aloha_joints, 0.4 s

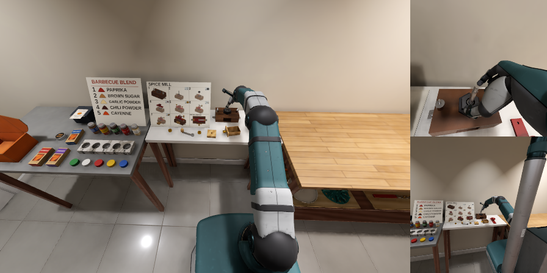R joints 2 59 55 24 37, 855 9 124, 19 36 -91, 86 -51 -2, 36, tips 15 11 124, 15 82 126, 7 44 74. Torso joints 658. Base. Head 0 49. Camera 18 173 747, 66 0 -75, 0 -100 0
[0.030, 1.038, 0.955, 0.410, 0.654, 0.38, 0.015, 0.011, 0.124, 0.015, 0.082, 0.126, 0.007, 0.044, 0.074, 0.658, 0.000, 0.000, 0.000, 0.002, 0.855]

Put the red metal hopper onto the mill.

[0.030, 0.979, 0.919, 0.508, 0.654, 0.38, 0.015, 0.011, 0.124, 0.015, 0.082, 0.126, 0.007, 0.044, 0.074, 0.658, 0.000, 0.000, 0.000, 0.001, 0.853]
